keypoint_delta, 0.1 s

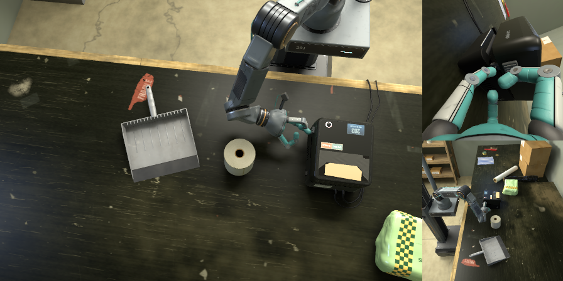R 272 1140 416, 94 26 -24, -8 -51 -85, 10, tips 0 -1 147, 16 9 109, -17 10 109. Camera 1226, -4 95 32, 100 5 0

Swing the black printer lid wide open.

R506502513500503505499498497t500500500i500500500m500499501
